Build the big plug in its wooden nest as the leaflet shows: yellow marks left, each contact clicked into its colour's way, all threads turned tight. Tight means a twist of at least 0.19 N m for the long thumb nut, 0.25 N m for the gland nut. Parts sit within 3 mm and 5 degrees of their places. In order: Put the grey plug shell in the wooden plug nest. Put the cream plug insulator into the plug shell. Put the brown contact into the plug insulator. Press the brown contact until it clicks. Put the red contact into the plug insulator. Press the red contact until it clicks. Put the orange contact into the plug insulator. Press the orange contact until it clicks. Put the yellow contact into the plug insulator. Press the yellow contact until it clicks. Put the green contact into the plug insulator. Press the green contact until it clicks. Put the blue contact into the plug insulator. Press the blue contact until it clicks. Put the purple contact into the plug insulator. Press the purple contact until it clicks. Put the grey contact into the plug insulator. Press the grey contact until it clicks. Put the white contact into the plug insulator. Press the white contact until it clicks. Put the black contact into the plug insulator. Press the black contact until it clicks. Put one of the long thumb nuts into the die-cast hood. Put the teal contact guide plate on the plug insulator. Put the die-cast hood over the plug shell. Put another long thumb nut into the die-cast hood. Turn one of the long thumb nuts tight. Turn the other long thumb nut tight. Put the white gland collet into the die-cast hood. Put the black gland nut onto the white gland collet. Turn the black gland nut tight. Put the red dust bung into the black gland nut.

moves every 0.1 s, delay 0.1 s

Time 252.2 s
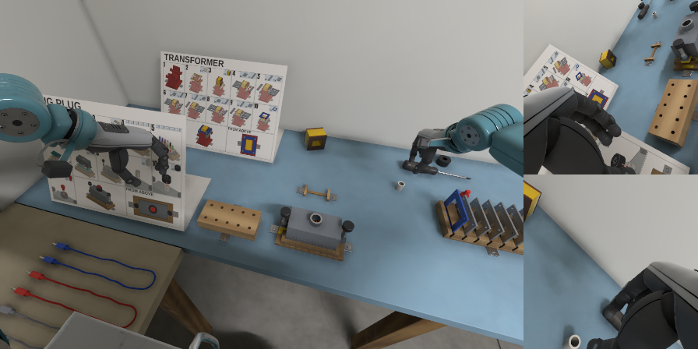C548 R605617361499600499523501597018t515523624i515570625m506543575e608555267 L442590330500600500429500430037t515479624i524427625m507427625e371538266 E515548

R502535502501503500500
R500528500
R500518500
R499509500
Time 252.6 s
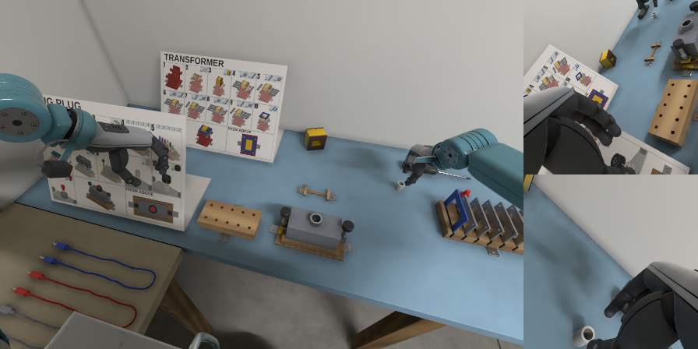C548 R605628362499600500525500597019t515523624i515570625m506544575e604561268 L442590330500600500429500430037t515479624i524427625m507427625e371538266 E515548

R500503500500501499500
hold
hold
R499506500
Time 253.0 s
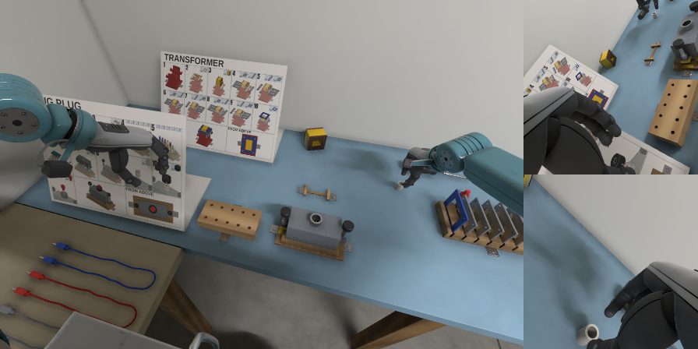C548 R606629362500600500526500596019t515523624i515570625m506544575e604562268 L442590330500600500429500430037t515479624i524427625m507427625e371538266 E515548

R499512500
R499515500
R500514500
R500509500
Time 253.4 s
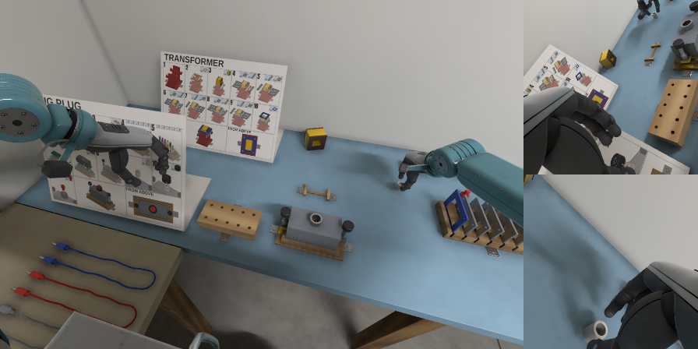C548 R605635362500600500526500596019t515523624i515570625m506544575e601564269 L442590330500600500429500430037t515479624i524427625m507427625e371538266 E515548

hold
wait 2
Rt500506500i500496500
hold
Rt500506500i500496500
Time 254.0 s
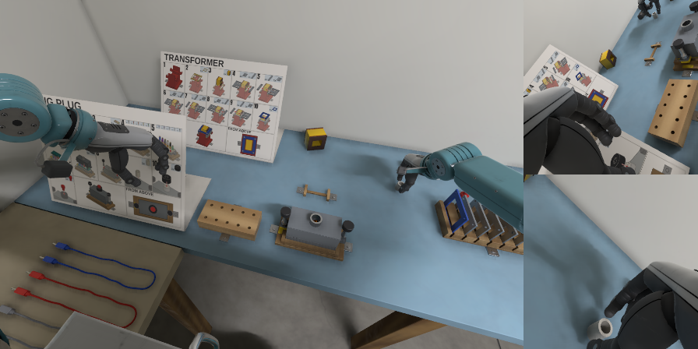C548 R605635362500600500526500596016t515525625i515569625m506544575e600565270 L442590330500600500429500430037t515479624i524427625m507427625e371538266 E515548

Rt500505500i500495500
Rt500504500
Rt500504500i500495500
Rt500505500i500495500
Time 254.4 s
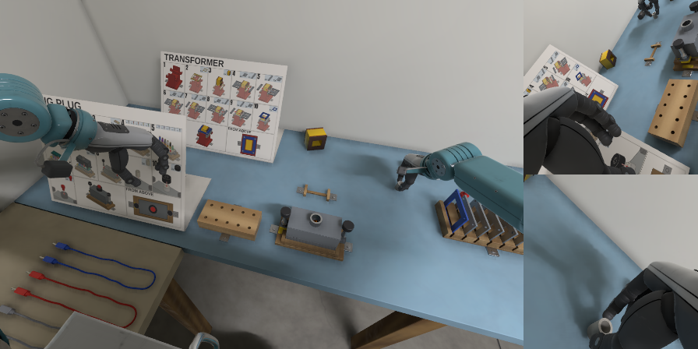C548 R605635362500600500526500596008t515531625i515564625m506544575e600565270 L442590330500600500429500430037t515479624i524427625m507427625e371538266 E515548

Rt500502499i500497499
Rt501507498i501493498m500500498
Rt501512496i502489496m500500497
R500497500t501513496i502488496
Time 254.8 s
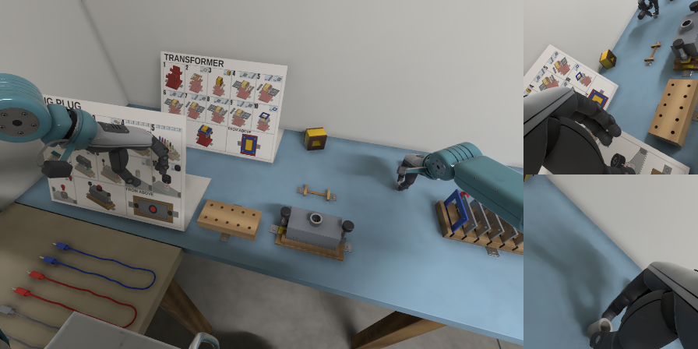C548 R605635362500600500526500596006t515532624i515562625m506544573e600565270 L442590330500600500429500430037t515479624i524427625m507427625e371538266 E515548

R500492500t501514496i502487496m500500497
R500482500500499500500m500500497e510488497
R500470500m500500497
R500459500500498500500m500500497
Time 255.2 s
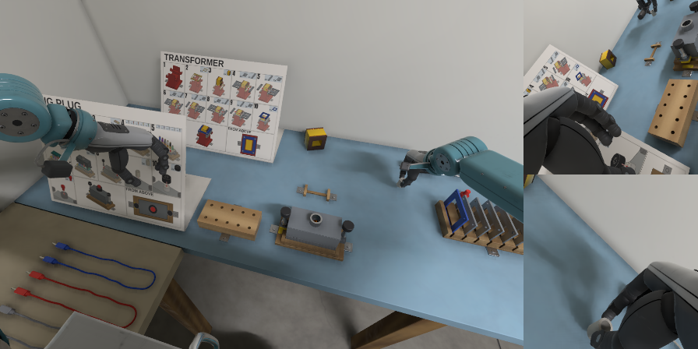C548 R605628362500600500526500597005t515533624i516562625m506544570e604560268 L442590330500600500429500430037t515479624i524427625m507427625e371538266 E515548

R499452500500497500500
R492453495500495500500t501513496m500500497
R480460488500492501500
R468473482500489501500m500500497e517487487
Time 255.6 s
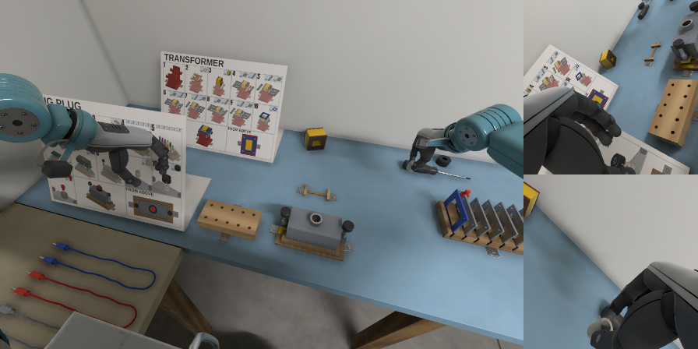C548 R601609360500600500518500598005t515533624i516562625m506544567e612553264 L442590330500600500429500430037t515479624i524427625m507427625e371538266 E515548

R460487477499489500500e513492488
R456497475499489500500m500500497e509498490
R454500475500489500500
R454501474500488500500
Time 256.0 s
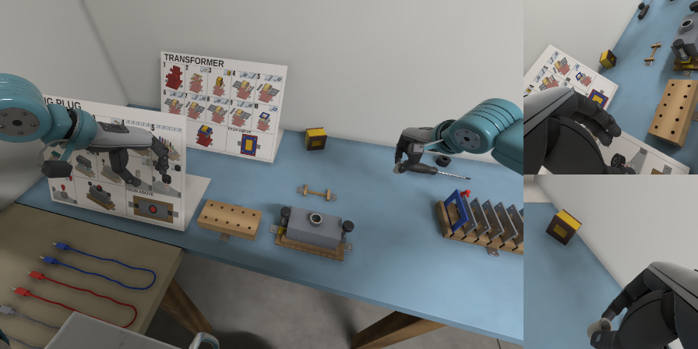C548 R583606349500600501502499600005t515533624i516562625m506544564e616551260 L442590330500600500429500430037t515479624i524427625m507427625e371538266 E515548

R454501474499488501500
R455500475499489501500
R455500475500489500500
R454501474500489500500e496501505
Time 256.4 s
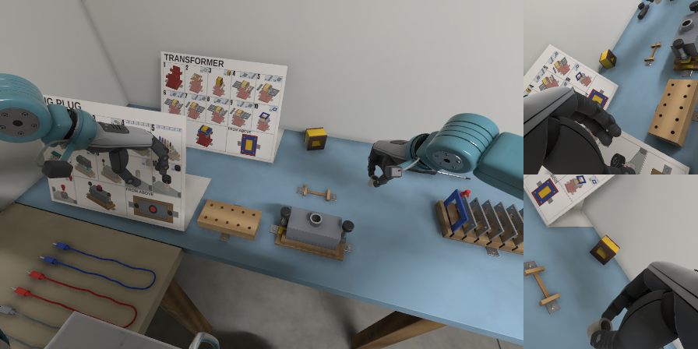C548 R563606338500600501484499599005t515533624i516562625m506544563e616553259 L442590330500600500429500430037t515479624i524427625m507427625e371538266 E515548

R455501474499489501500
R455500475499489501500
R455500475499488500500
R457501476500489500500
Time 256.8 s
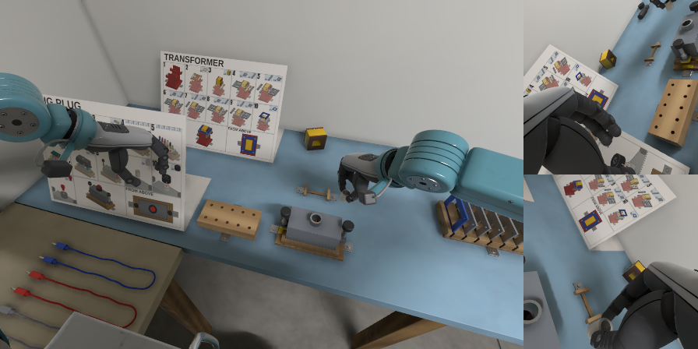C548 R544605327500600500468500595005t515533624i516562625m506544563e613554263 L442590330500600500429500430037t515479624i524427625m507427625e371538266 E515548

R463504479500490500500
R473507485500493500500
R486510492500496501500
R495509497499498501500
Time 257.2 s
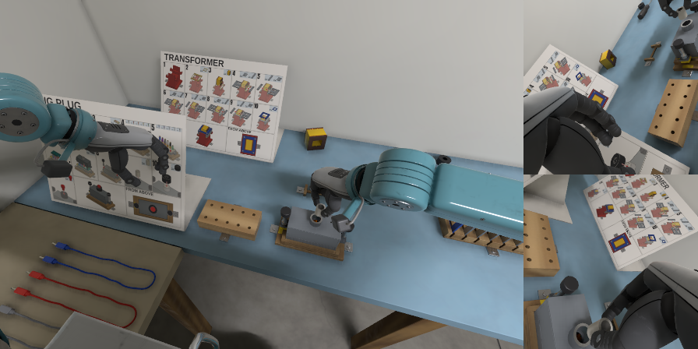C548 R532608320500600500458500591005t515533624i516562625m506544563e609557266 L442590330500600500429500430037t515479624i524427625m507427625e371538266 E515548

R500505500
hold
hold
hold
hold
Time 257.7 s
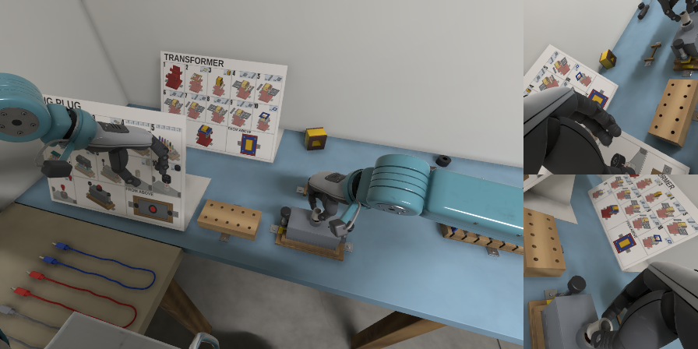C548 R532610320499600499457500591005t515533624i516562625m506544563e608558266 L442590330500600500429500430037t515479624i524427625m507427625e371538266 E515548

R500500500500500499500
R500501501496500497500
R500502502491500494500
R500502503490500494500
R499503503491500495500e487490513
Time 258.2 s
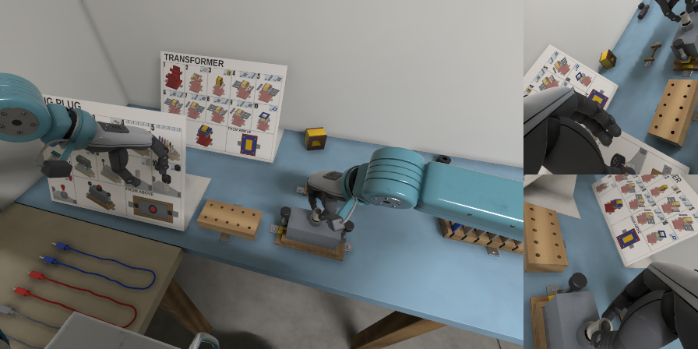C548 R532610321505599491458510590005t515533624i516562625m506544563e605555270 L442590330500600500429500430037t515479624i524427625m507427625e371538266 E515548

R499503502494500497500
R499503501
R500502501
R500501502501500500500
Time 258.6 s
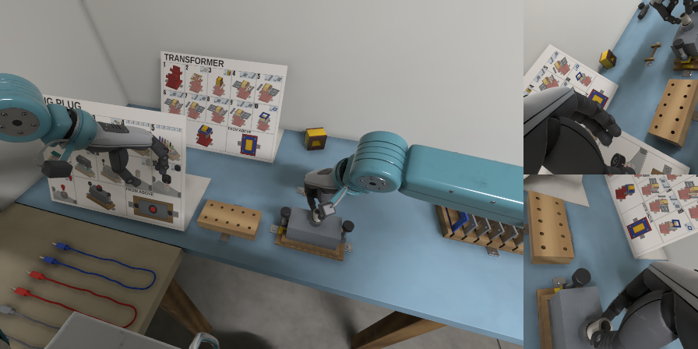C548 R532611321509598484458518589005t515533624i516562625m506544563e602554272 L442590330500600500429500430037t515479624i524427625m507427625e371538266 E515548

R500501501503500501500
R500501499506500503500
R501501497508500504500
R502501496509500504500
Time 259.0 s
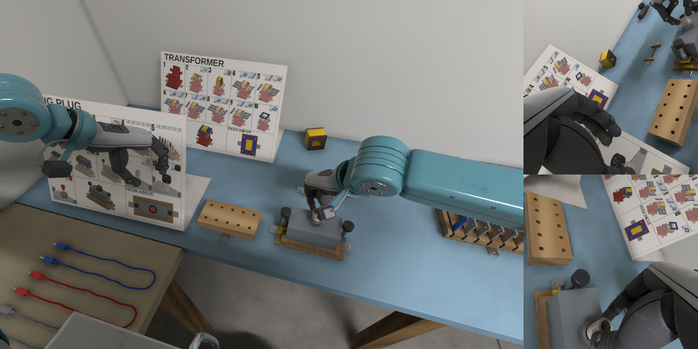C548 R532612321506599490458511590005t515533624i516562625m506544563e605556270 L442590330500600500429500430037t515479624i524427625m507427625e371538266 E515548

R502502497508500504500
R501502497507500504500
R501503498
R501504499
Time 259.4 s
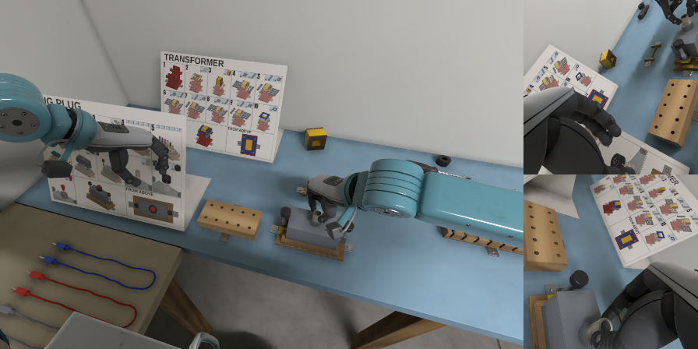C548 R532612320501600501458499591005t515533624i516562625m506544563e609559265 L442590330500600500429500430037t515479624i524427625m507427625e371538266 E515548

R500505500
R500504500
R500502500
R500501500
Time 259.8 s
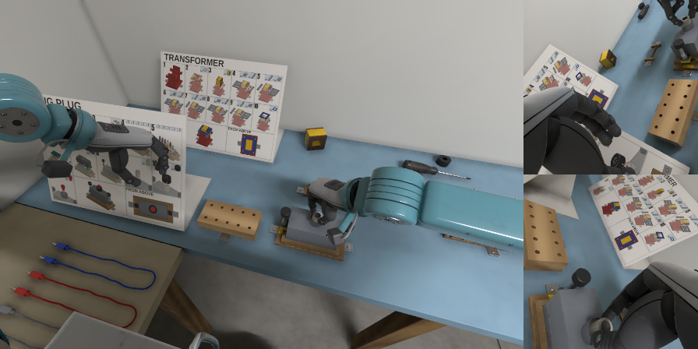C548 R533614320501600502458499591005t515533624i516562625m506544563e608560265 L442590330500600500429500430037t515479624i524427625m507427625e371538266 E515548

hold
hold
Rt501510497i501491497m500501500
Rt500503499i500497499
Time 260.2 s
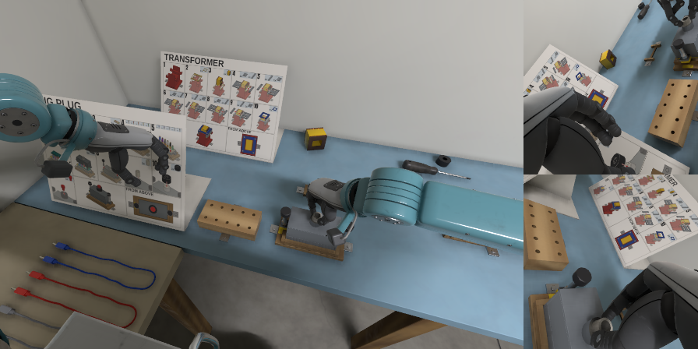C548 R533614320501600501458499591005t515533624i515562625m506544563e608560265 L442590330500600500429500430037t515479624i524427625m507427625e371538266 E515548

Rt500499500i500501500m500499500
Rt500499500i500501500m500499500
Rt500498500i500502500
Rt500498500i500502500
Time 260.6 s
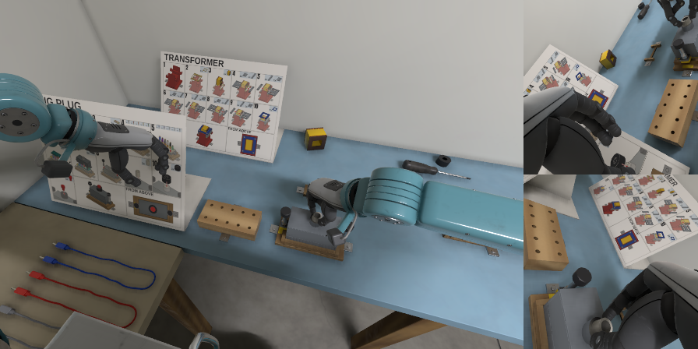C548 R532614320501600501458499591008t515531624i515564625m507544563e608560265 L442590330500600500429500430037t515479624i524427625m507427625e371538266 E515548

Rt500493500i500505500m500500502
Rt500493500i500505500m500500506
Rm500500508
hold
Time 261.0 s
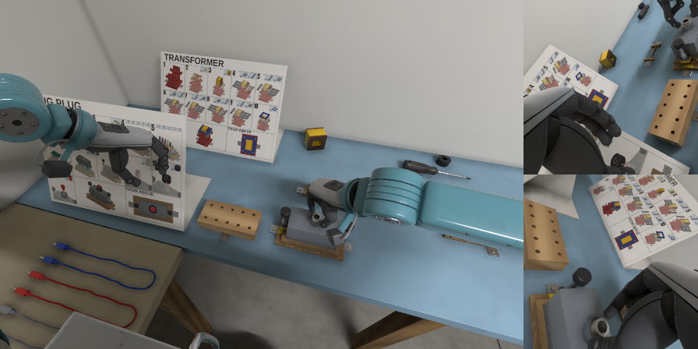C548 R533614320501600501458499591017t515525624i515570625m507543568e608560265 L442590330500600500429500430037t515479624i524427625m507427625e371538266 E515548

Rm500500502
Rm500500502
R500499500m500500502
R500495500
R501488500m500500502
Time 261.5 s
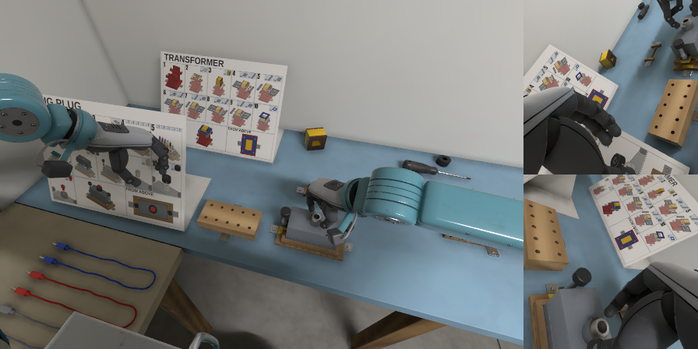C548 R532613320501600501458499591018t515524624i515570625m507543572e608559265 L442590330500600500429500430037t515479624i524427625m507427625e371538266 E515548

R504478498m500500502
R509472495500501500500
R524477489500502500500
R538488482500503500500e531486470
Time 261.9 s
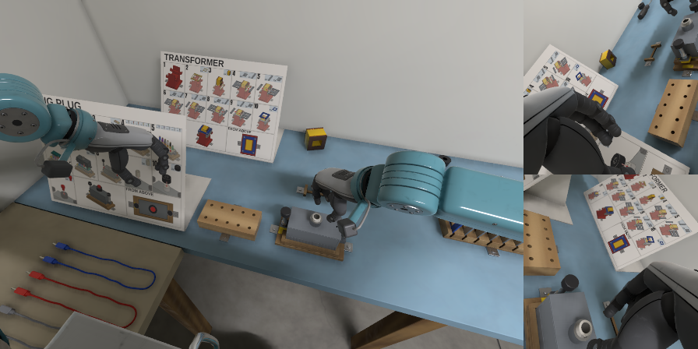C548 R540603317501600502459499591018t515524624i515570625m507543574e614554262 L442590330500600500429500430037t515479624i524427625m507427625e371538266 E515548

R546493478500503500500
R547494478500503500500
R546493478499503500500
R545493478499504500500
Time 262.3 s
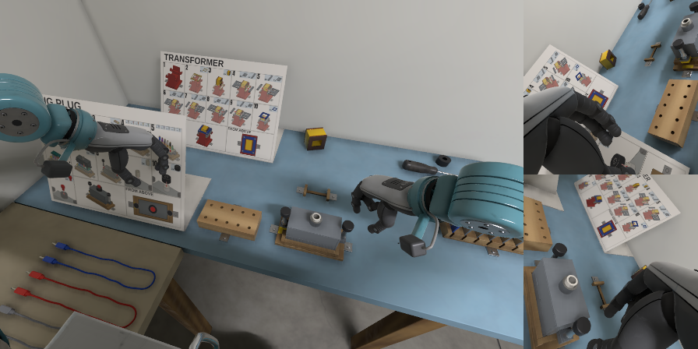C548 R557601309500600502463498593018t515524624i515570625m507543574e627549244 L442590330500600500429500430037t515479624i524427625m507427625e371538266 E515548

R546494478499504500500
R546494478499503500500
R546494478499503500500
R546494478500503500500
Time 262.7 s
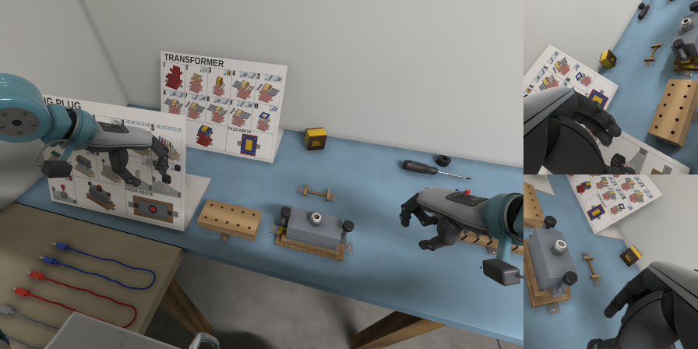C548 R577598299500600501468499595018t515524624i515570625m507543574e634544222 L442590330500600500429500430037t515479624i524427625m507427625e371538266 E515548

R546494478500503500500
R545493479499503500500
R541494481499503500500
R535495484499503500500
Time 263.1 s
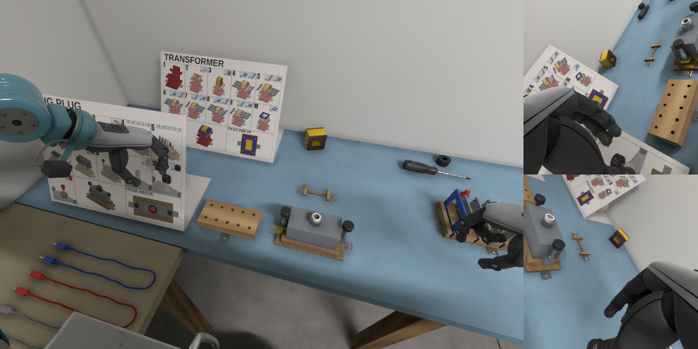C548 R596595290500600501472499596018t515524624i515570625m507543574e634539202 L442590330500600500429500430037t515479624i524427625m507427625e371538266 E515548

R526497488
R516498493500501500500
R507499497
hold
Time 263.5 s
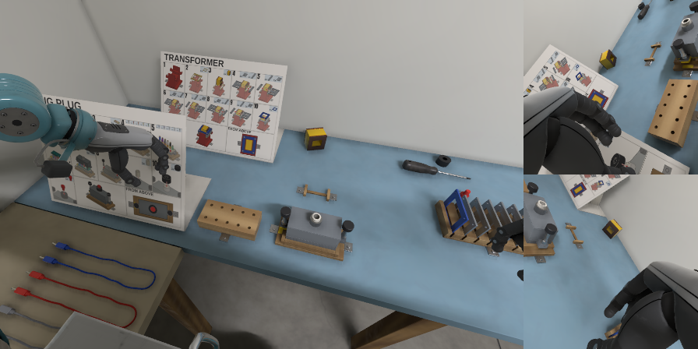C548 R604594286500600501474499597018t515524624i515570625m507543574e633537195 L442590330500600500429500430037t515479624i524427625m507427625e371538266 E515548

R500500500
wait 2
B502496495
B507489487
B512481478
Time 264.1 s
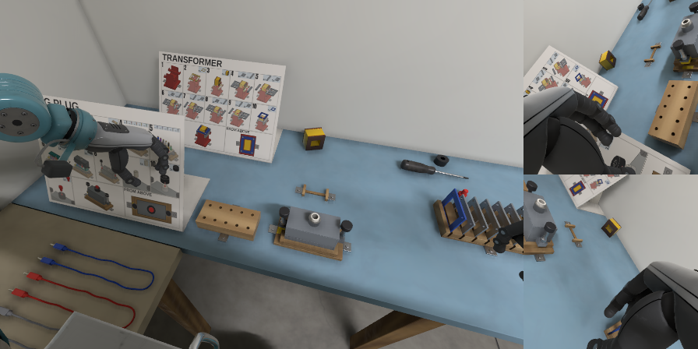C548 R604594286500600501474499597018t515524624i515570625m507543574e634537195 L443590330500600500429500430037t515479624i524427625m507427625e372538266 E515548

B516473469
B519465461
B522459453
B525454447
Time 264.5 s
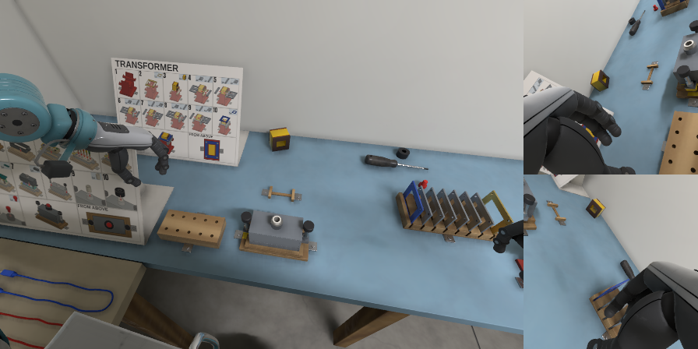C548 R604594286500600501474499597018t515524624i515570625m507543574e633537195 L442590330500600500429500430037t515479624i524427625m507427625e371538266 E515548

B527449442
B529445437
B531443434
B531441432
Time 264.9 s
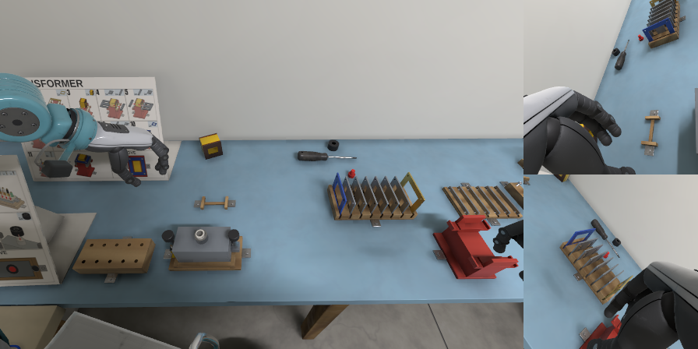C548 R604594286500600501474499597018t515524624i515570625m507543574e633537195 L442590330500600500429500430037t515479624i524427625m507427625e371538266 E515548

B531440431
B531440432
B531442434
B529445437
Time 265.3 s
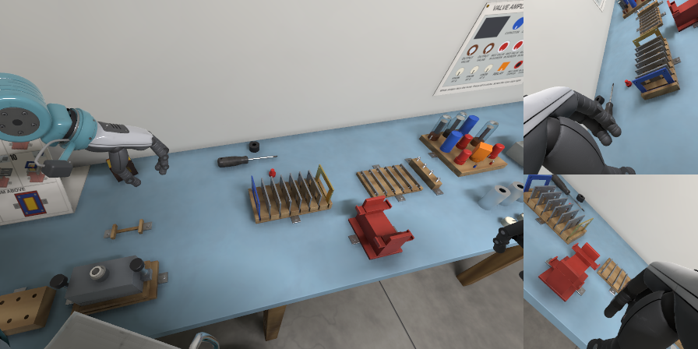C548 R604594286500600501474499597018t515524624i515570625m507543574e633537195 L442590330500600500429500430037t515479624i524427625m507427625e370538266 E515548

B527449441
B525454446
B523459453
B520465460
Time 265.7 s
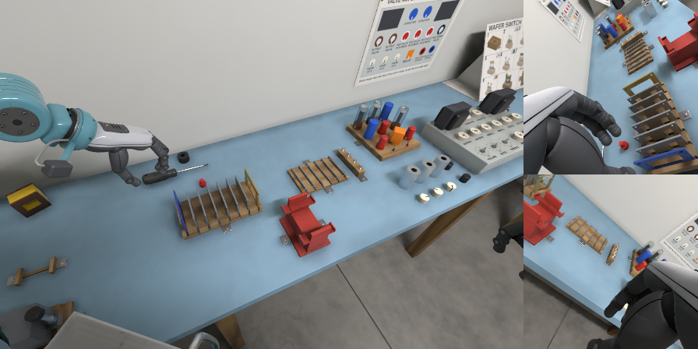C548 R604594286500600501474499597018t515524624i515570625m507543574e632537195 L442590330500600500429500430037t515479624i524427625m507427625e370538266 E515548

B516473468
B511480477
B507488486
B503495494
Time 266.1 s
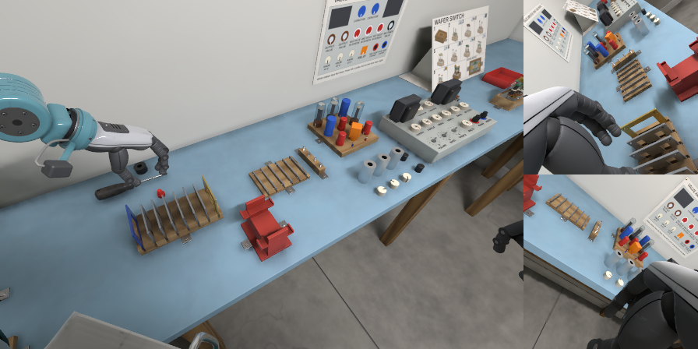C548 R604594286500600501474499597018t515524624i515570625m507543574e632537195 L442590330500600500429500430037t515479624i524427625m507427625e370538266 E515548

hold
hold
hold
hold
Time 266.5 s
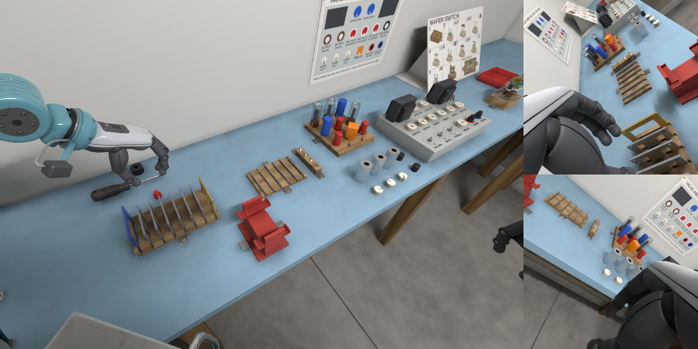C548 R604594286500600501474499597018t515524624i515570625m507543574e633537195 L442590330500600500429500430037t515479624i524427625m507427625e371538266 E515548

hold
hold
hold
L496502504t500506500i500494500m500494500
L492504510500499500500t500507500i500493500m500492500
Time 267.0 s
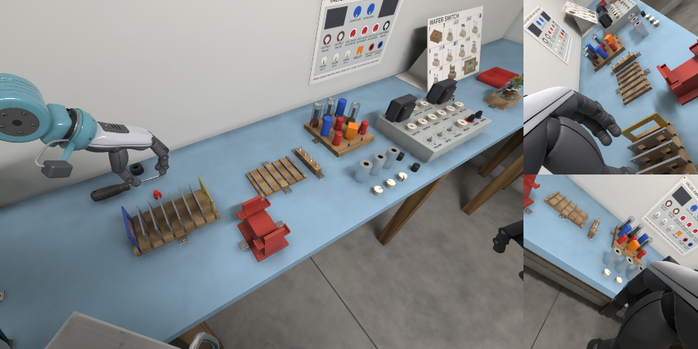C548 R604594286500600501474499597018t515524624i515570625m507543574e633537195 L442590331500600500429500430039t515480624i524426625m507426625e371538266 E515548

L484507519500497500500
L477510526500496500500
L471513533500495500500
L468514537500495500500
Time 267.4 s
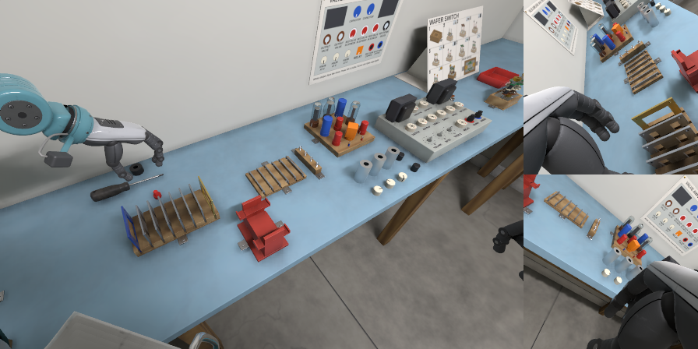C548 R604594286500600501474499597018t515524624i515570625m507543574e633537195 L432594341500600500433500426051t515486624i524420625m507420625e371538268 E515548

L467514539500495500500
L467515539501494500500
L467515538501494500500
L466515538501495501500
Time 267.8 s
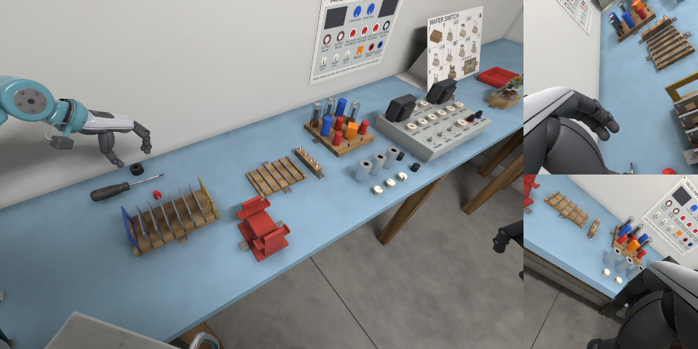C548 R604594286500600501474499597018t515524624i515570625m507543574e633537195 L418600358501600500439500421051t515486624i524420625m507419625e374538276 E515548

L466515539500495501500
L467515538500494500500
L471520534501494500500e518503528
L475525528501495501500e519507526
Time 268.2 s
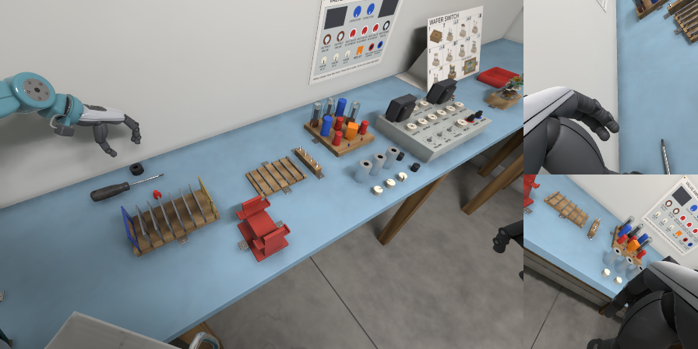C548 R604594286500600501474499597018t515524624i515570625m507543574e633537195 L405608374501600499445500416051t515486624i524420625m507419625e381539287 E515548

L483530520501496501500
L490535511
L496536505501498501500
L499535501
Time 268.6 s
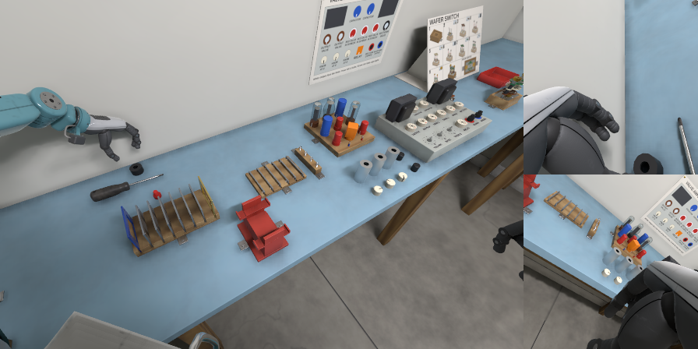C548 R604594286500600501474499597018t515524624i515570625m507543574e633537195 L400622379500600500449500414051t515486624i524420625m507419625e388546295 E515548

L500527499500499500500
L500517499
L500508500
hold
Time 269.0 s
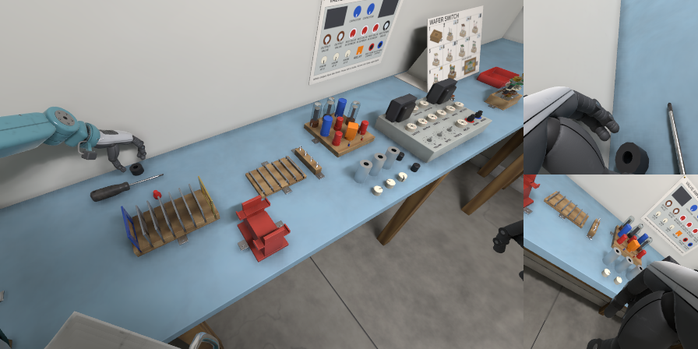C548 R604594286500600501474499597018t515524624i515570625m507543574e633537195 L400630379500600500450500414051t515486624i524420625m507419625e390551296 E515548

hold
hold
L500503501
L500507501
L500512501
